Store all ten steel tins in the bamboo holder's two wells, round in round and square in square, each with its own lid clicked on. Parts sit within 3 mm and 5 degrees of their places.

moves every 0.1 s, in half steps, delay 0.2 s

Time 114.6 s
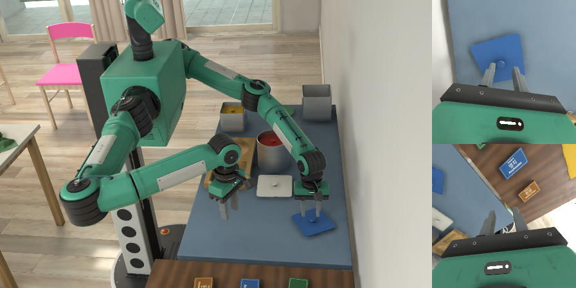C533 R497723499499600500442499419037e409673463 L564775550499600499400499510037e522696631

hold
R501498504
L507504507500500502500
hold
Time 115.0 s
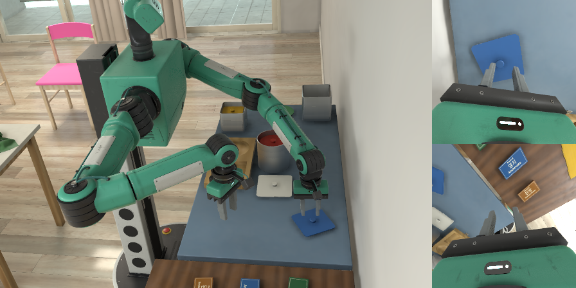C533 R493723497500600500441500419037e408673463 L561773549501600500400501510037e522696631

hold
hold
hold
hold
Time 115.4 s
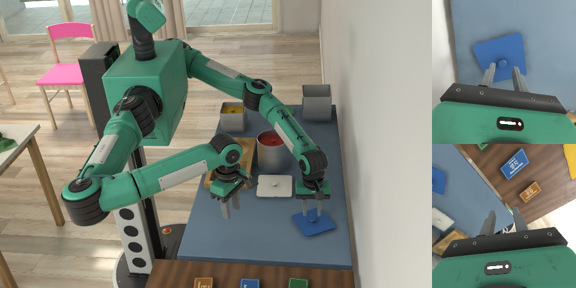C533 R494723498500600500442500419037e408673463 L562774549500600500400500510037e522696631

R500500502 L499500504
R500510502e502512500 L497510504e493514493
R498522502e502524500 L496520501e495526493
R498524502e502528500 L498524502e495530493
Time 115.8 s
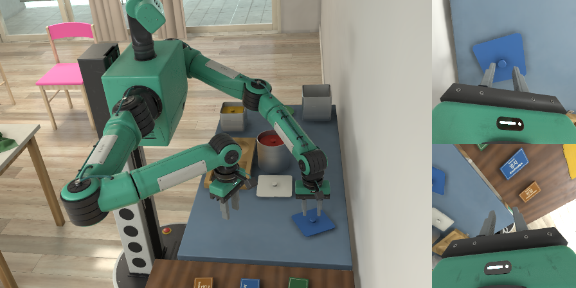C533 R494724498500600500442500419037e408674463 L562775549500600500400500510037e522697631

R497516504e502520500 L500514502e495520493
hold
hold
hold
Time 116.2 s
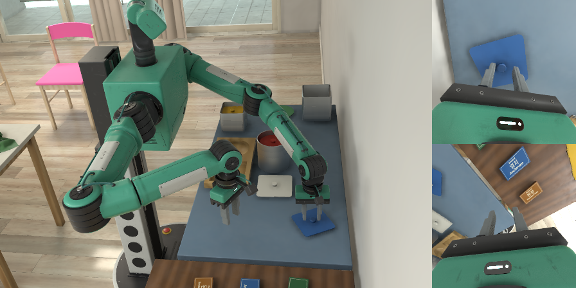C533 R494728498500600500442500419037e408678463 L562779549500600500400500510037e522701631

hold
hold
L503504507
L506510511
L505514509
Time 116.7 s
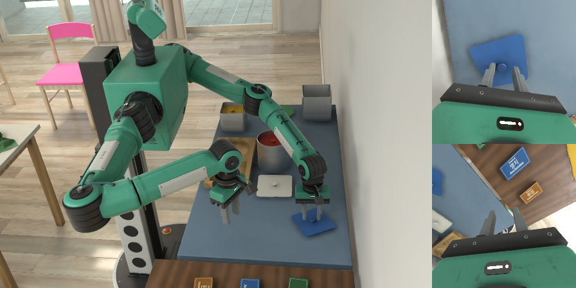C533 R494728498500600500442500419037e408678463 L562779549500600500401500510037e522701631

L499514504
L498510502
L497506504
L497502504
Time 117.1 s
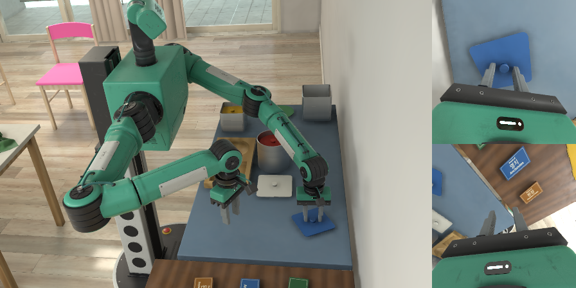C533 R494728498500600500442500419037e408678463 L563782550500600500400500510037e521703630

hold
hold
L497502504500500500463
hold
hold
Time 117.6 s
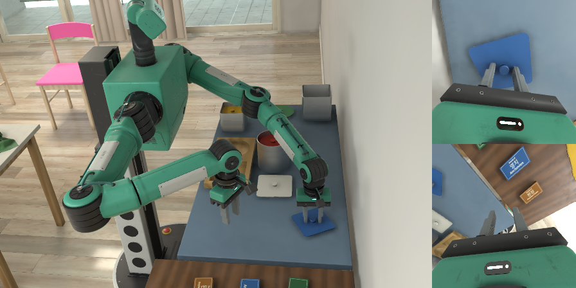C533 R494728498500600500442500419037e408678463 L563783550500600500401500510037e521703630

hold
hold
hold
L499488506
L499468508
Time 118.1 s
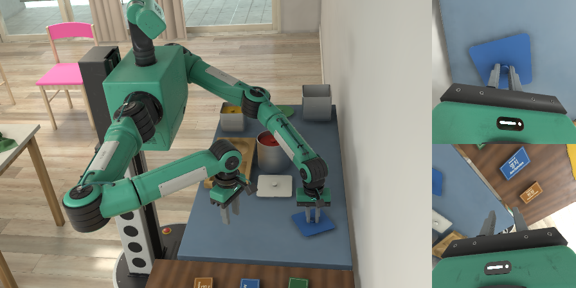C533 R494728498500600500442500419037e408678463 L563783550500600500401500510018e521703630

L495438517500502500500
L492412533500504500500e545448556
L493406556500506500500
L490412573500508502500
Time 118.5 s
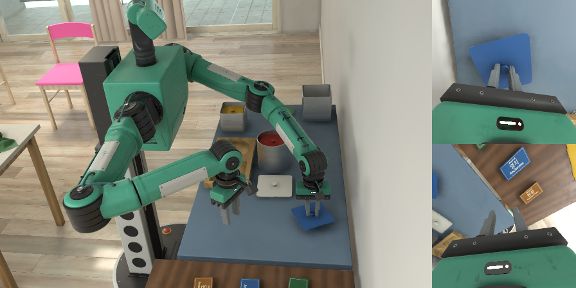C533 R494728498500600500442500419037e408678463 L563771553500600500401500511018e528697638

L487424587500508502500
L488436597500510502500
L485446603502512502500e529462606
L484454607502512500500
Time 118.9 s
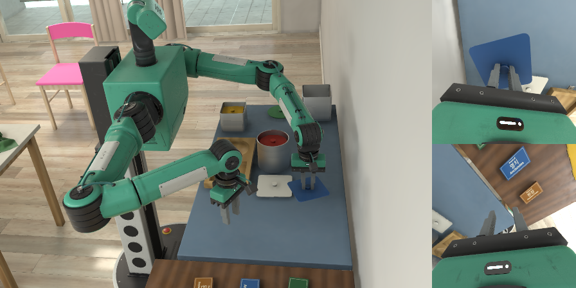C533 R494728498500600500442500419037e408678463 L561755571500600499402500518018e538687661

L486460609502512500500
L485468611500512502500
L485472613500512502500e500482608
L485476613502512500500e494478607
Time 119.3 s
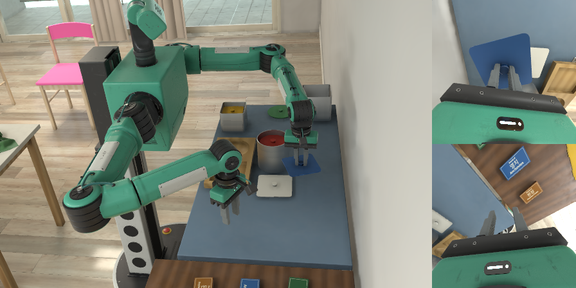C533 R494728498500600500442500419037e408678463 L558747593500600499404500527018e542681685

L485480613502512500500e489482604
L485484615502512502500
L485482615500512502500
L485486615500514500500
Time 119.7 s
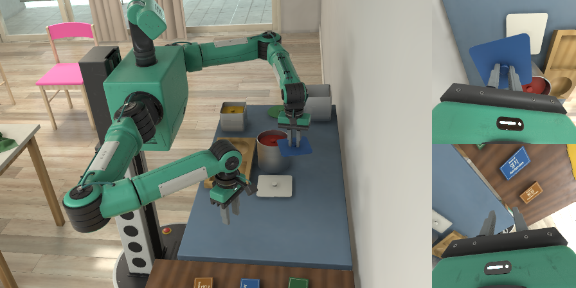C533 R494728498500600500442500419037e408678463 L555742617500600500406500535018e539677709

L485486613502514500500
L485488613502512500500e456492596
L485490613500512500500e447492597
R498498502 L485494613500512500500e442496594
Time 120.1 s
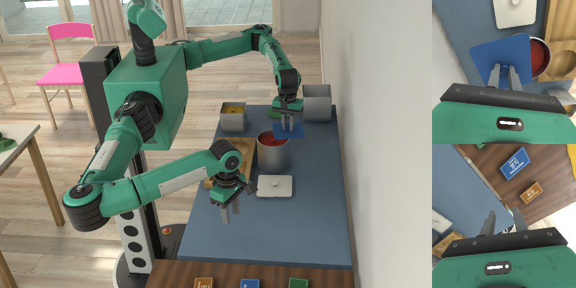C533 R494728498500600500442500419037e408678463 L552740642500600500410500544018e530676732

Re504502499 L485500611500512502500e436500589
L486504609500512500500e431504586
L487514591500510500500e440510565
L492522560502506500500e463506536
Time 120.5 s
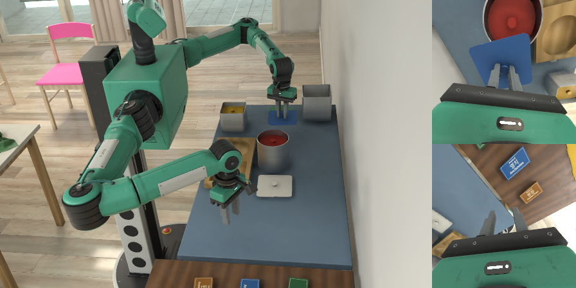C533 R494728498500600500442500419037e408678463 L549740666500600499415500552018e516676753

L495522532502504500500
L498510512
hold
hold
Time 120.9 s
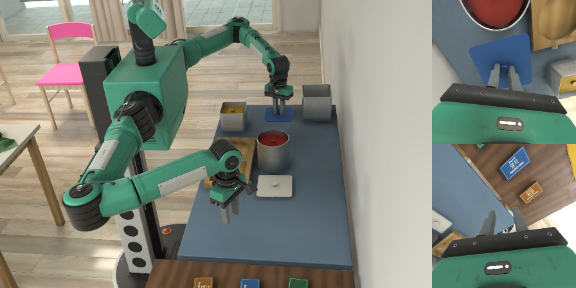C533 R494728498500600500442500419037e408678463 L548744675500600500417500555018e510677759

hold
hold
L498498500
hold
L498498500
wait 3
B498502500
B491508500
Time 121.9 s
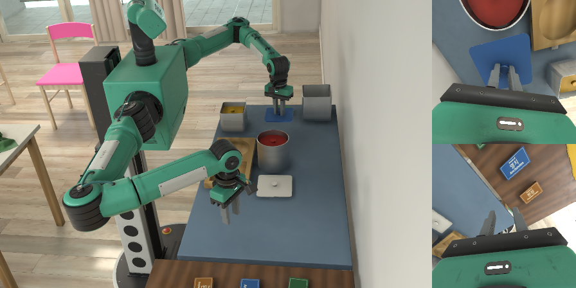C533 R494728498500600500442500419037e408678463 L548744674500600500417500555018e510677759

B480516500
L495498507 B470525500
B463532500
B457536500
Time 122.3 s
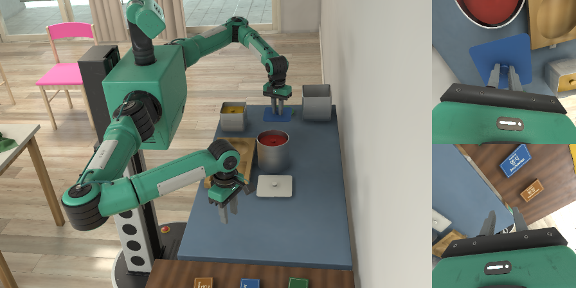C533 R490728503499600500442500419037e401678471 L544744679499600500417499555018e503677767

B454539500
B453540499
B454539499
B458535500
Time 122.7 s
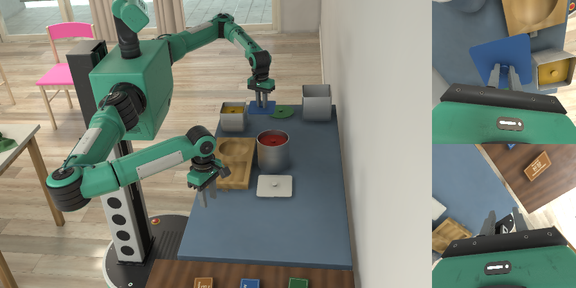C533 R473728523500600500442500419037e384678490 L527744699500600500417500555018e487677786

B464530500
B472524500
B481516500
L501498496 B491507500
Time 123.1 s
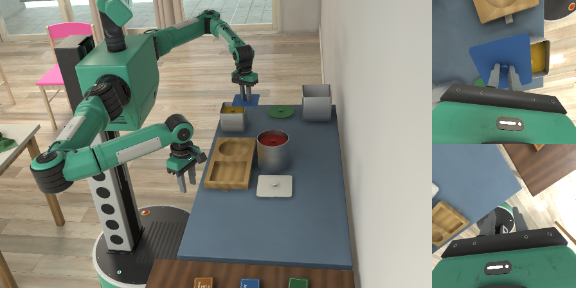C533 R458727540500600500441500419037e371678506 L512744717500600500417500556018e474677801

hold
hold
hold
hold
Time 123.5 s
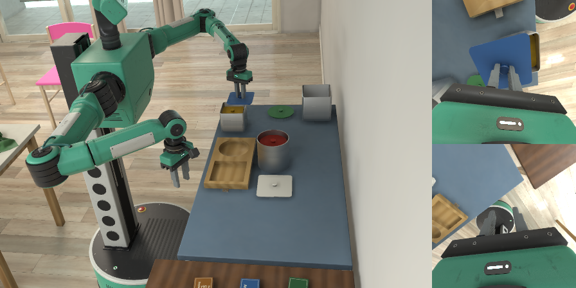C533 R455728543500600500441500419037e369678508 L510744720499600500417500556018e472677803

hold
hold
hold
L498510500
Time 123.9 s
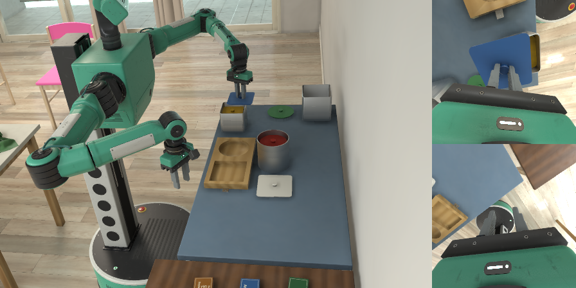C533 R455728543500600500441500419037e369678508 L509744720500600500417500555018e472677804

L498520502
L497524504
L495522503
L497512504
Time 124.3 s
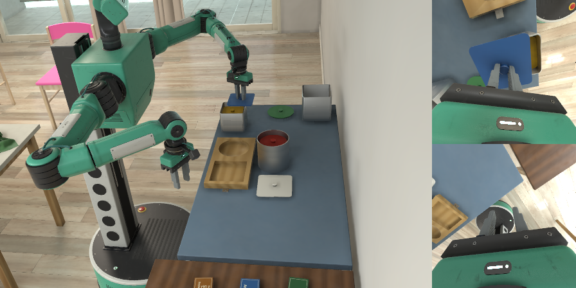C533 R455728543500600500441500419037e369678508 L509747719500600500417500556018e472679804

L498502502
hold
hold
L519496497500492500500
L544492493500484500500
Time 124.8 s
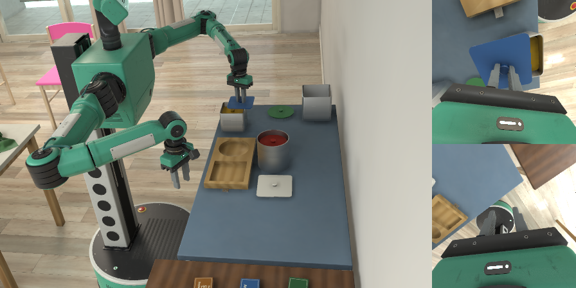C533 R455728543500600500441500419037e369678508 L509749720500600500417500556018e472680804

L569488487500474500500
L586488484500468498500e539496458
L580504485500470498500e537500458
L567526489498476498500e531512462
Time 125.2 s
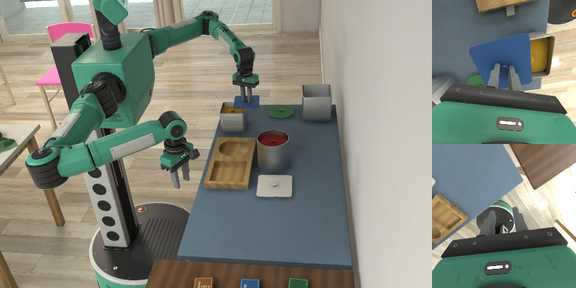C533 R455728543500600500441500419037e369678508 L521748718499600500410499543018e478679797

L550560492498482498500e526528466
L533588495498486500500e521538469
L519602497500492500500e517544472
L511600498500496498500e512544476
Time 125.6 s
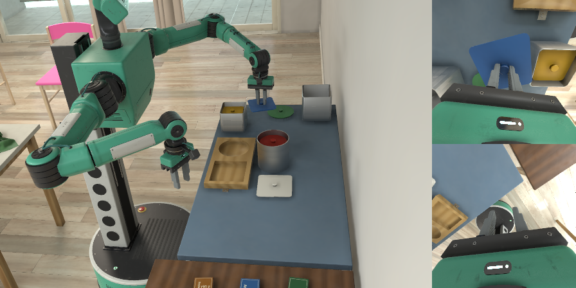C533 R455728543500600500441500419037e369678508 L534757715500600500404500526018e483684790

L504584501e507542481
L500564502e504530487
L498540502
L498522500
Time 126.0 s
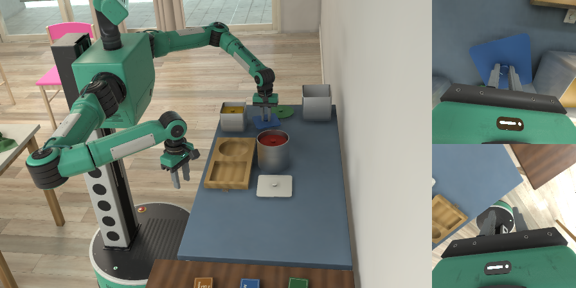C533 R455728543500600500441500419037e369678508 L537777715500600500403500524018e485692786

L500512500
L498508502
hold
hold
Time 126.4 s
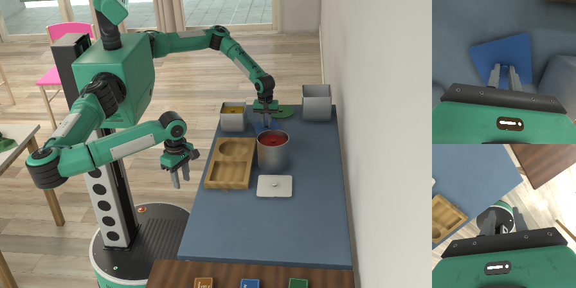C533 R455728543500600500441500419037e369678508 L537782715500600500403500524018e485694785

hold
L500498502500500500519
hold
L498498500
hold
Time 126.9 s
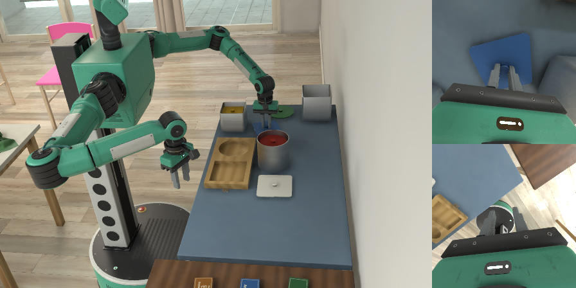C533 R455728543500600500441500419037e369678508 L537783715500600500403500524035e485694785

L498488502
L498470502
L495446503
L491422503
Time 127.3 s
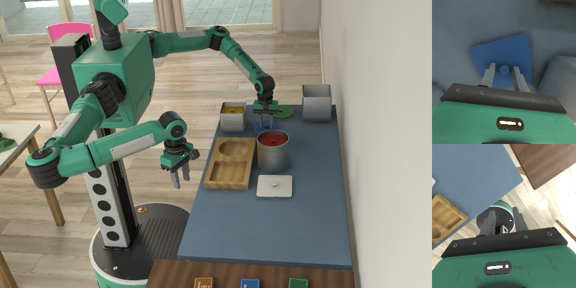C533 R455728543500600500441500419037e369678508 L537781715500600500403500524037e485693786

L483408507e490456523
L472404510
L455414515
L438430520
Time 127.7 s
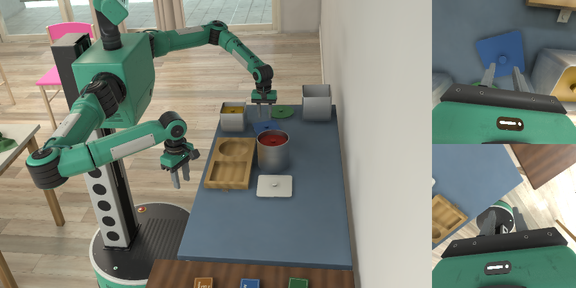C533 R455728543500600500441500419037e369678508 L534764715500600500403500524037e482685791

L421456525
L408484527
L404502527e456496543
L404510527e455500541
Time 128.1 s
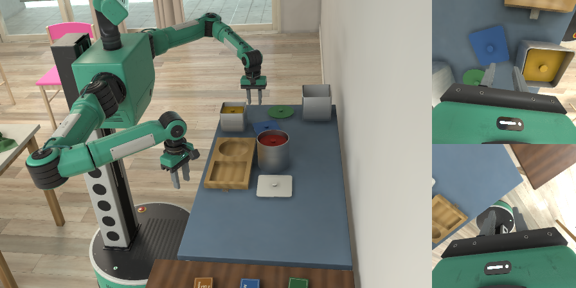C533 R455728543500600500441500419037e369678508 L520751720501600500403501524037e474681802

L419510523e460502536
L440508518
L466504511
L485500504
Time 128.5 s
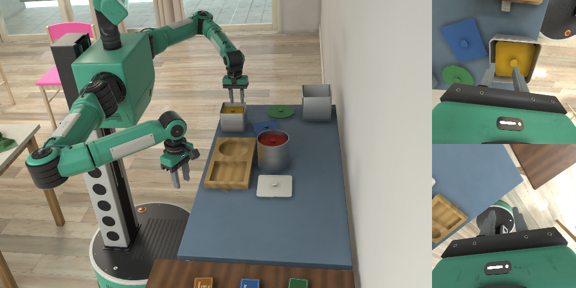C533 R455728543500600500441500419037e369678508 L501753725501600500403501524037e465681809

L496500501
hold
hold
L498514502
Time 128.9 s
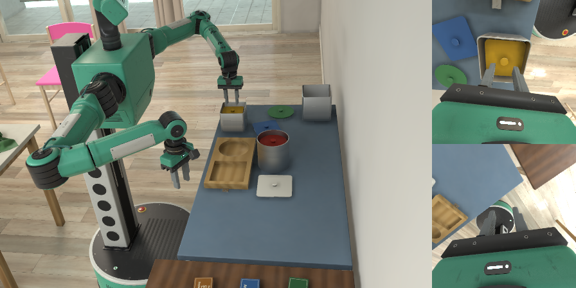C533 R455728543500600500441500419037e369678508 L499754725500600500403500524037e464681810

L498530502
L498538502
L500538502
L500530502
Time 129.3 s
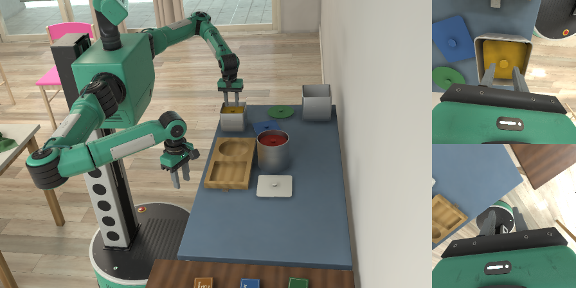C533 R455728543500600500441500419037e369678508 L498759726500600500403500524037e464683810

L498518500
hold
hold
L498500502
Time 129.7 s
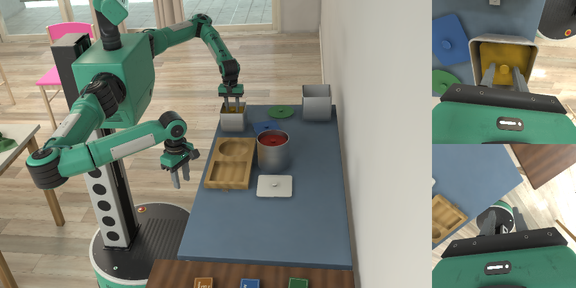C533 R455728543500600500441500419037e369678508 L498764726500600500403500524037e465685809

hold
L498500502500500500463
hold
hold
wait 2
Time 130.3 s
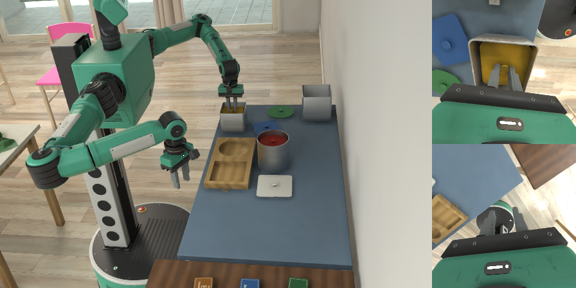C533 R455728543500600500441500419037e369678508 L498764726500600500403500524018e465685809

hold
L500496500
L500492500
L502492498
L505494497
L505498497
L500500500
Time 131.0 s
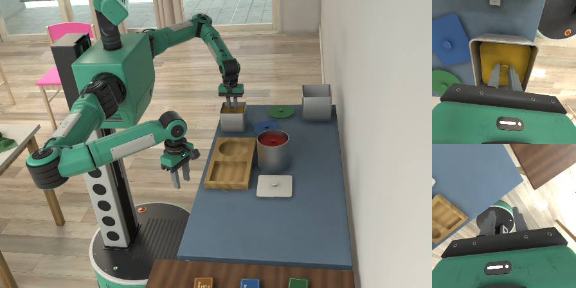C533 R455728543500600500441500419037e369678508 L499763725500600500403500524018e465685809

L498500502
hold
hold
L500496500
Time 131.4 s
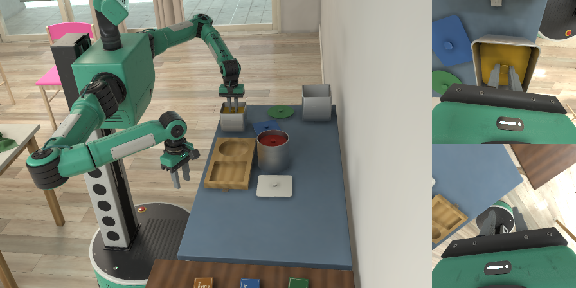C533 R455728543500600500441500419037e369678508 L499764725500600500403500524018e466685809

L500494500
L499494504
L499494506
L497496506
L498500502
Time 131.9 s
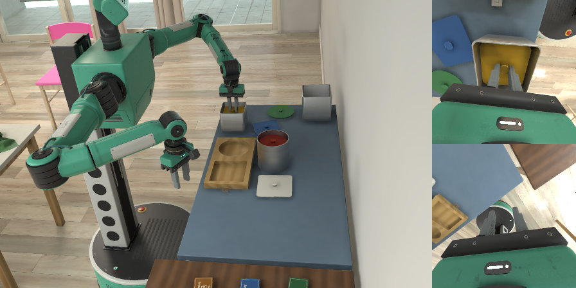C533 R455728543500600500441500419037e369678508 L500764726500600500403500524018e465685809

hold
hold
hold
L498498502500500500519
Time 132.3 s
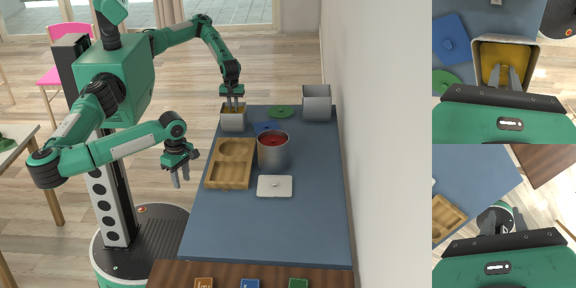C533 R455728543500600500441500419037e369678508 L499764726500600500403500524018e465685809

hold
hold
L500498500
L500488500
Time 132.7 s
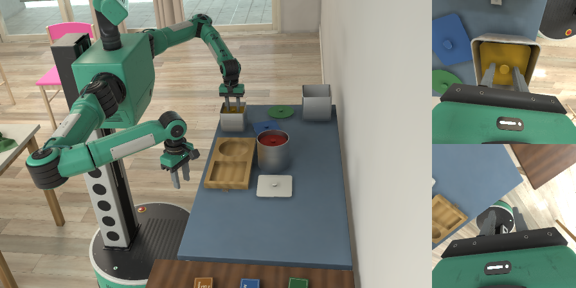C533 R455728543500600500441500419037e369678508 L499764726500600500403500524037e465685809

L498468502
L508454499e505478497
L528452492
L553460485
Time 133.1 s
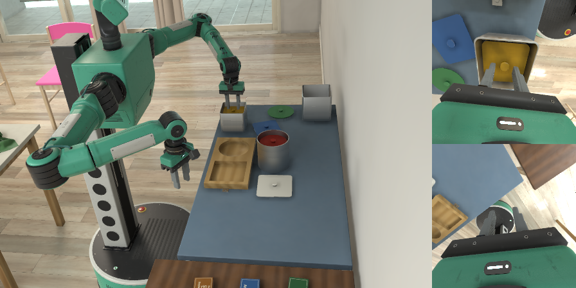C533 R455728543500600500441500419037e369678508 L500758726500600500403500524037e465683809

L579474477
L596490473
L598502472e556502442
L592518473e552504444
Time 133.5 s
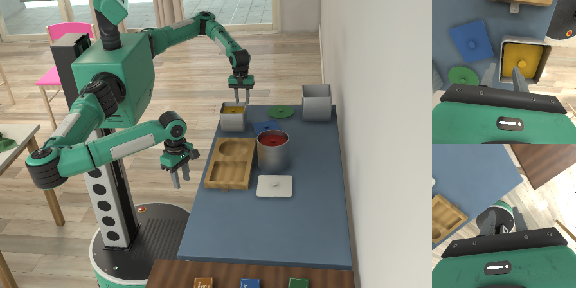C533 R455728543500600500441500419037e369678508 L517752721499600500403499524037e473681802

L585538476
L566560483
L536580490
L512582498
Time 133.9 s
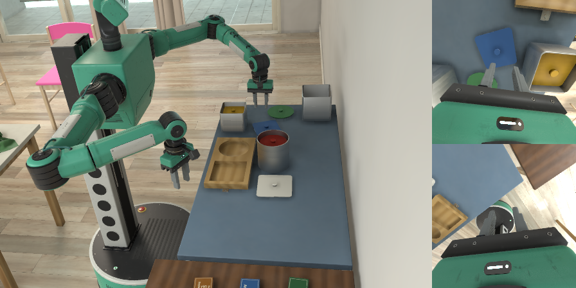C533 R455728543500600500441500419037e369679508 L535760715499600500403499524037e483684790

L502564502
L500538502
hold
L498502502
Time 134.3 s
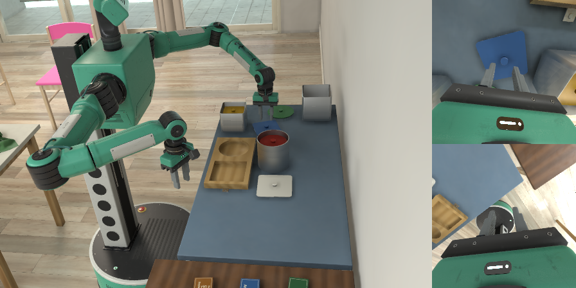C533 R455728543500600500441500419037e369679508 L537774715500600500403500524037e485691787

hold
hold
hold
L498520502e503504492
L498540502e504510490
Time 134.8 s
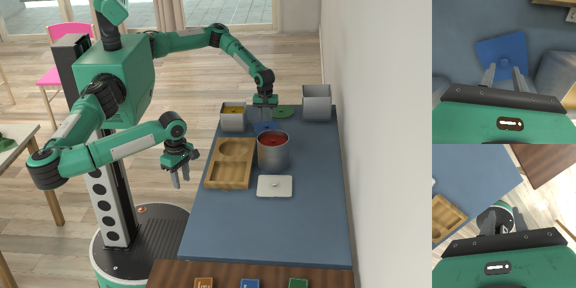C533 R455728543500600500441500419037e369679508 L537775715500600500403500524037e485691787

R498498502 L500542502
L498530502
L498512500
hold
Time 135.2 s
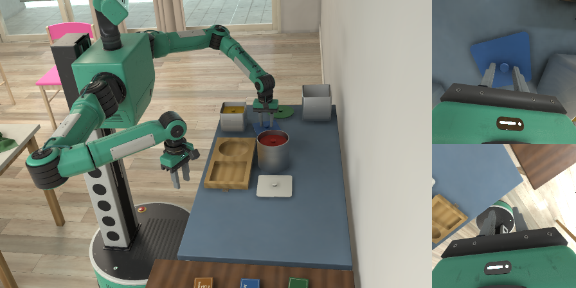C533 R455728543500600500441500419037e369678508 L537783715500600500403500524037e485694785

hold
hold
L500500502500500500463
hold
hold
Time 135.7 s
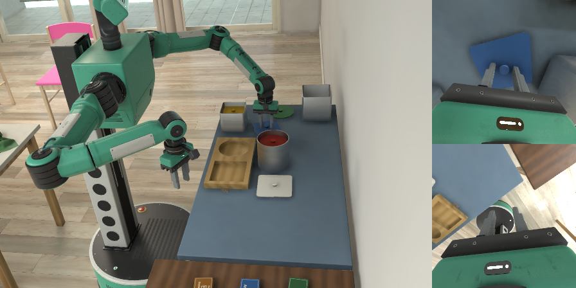C533 R455728543500600500441500419037e369678508 L537783715500600500403500524029e485694785

hold
L498496502
L498478502
L498452502
L498420502
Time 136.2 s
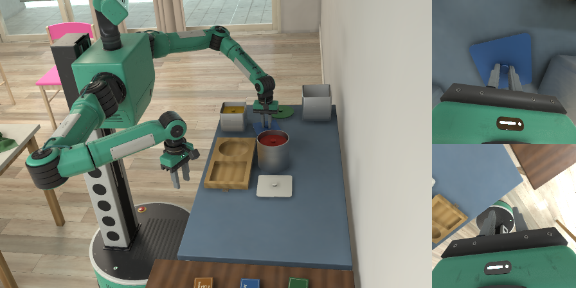C533 R455728543500600500441500419037e369678508 L537782715500600500403500524018e485694786

L496398501
L489390504500502500500e493452517
L479394505500506500500e488448522
L456414509500514500500
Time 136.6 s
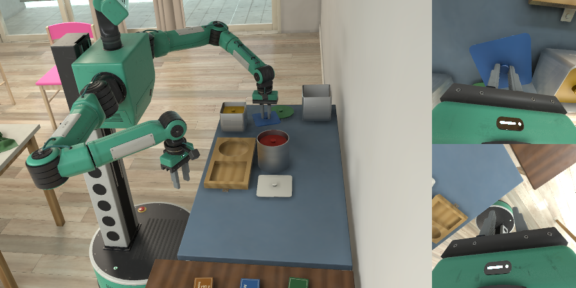C533 R455728543500600500441500419037e369678508 L536764715500600500403500524018e484685790

L433438513500524500500
L412470516500530500500
L404498517500532502500
L418508515500528502500
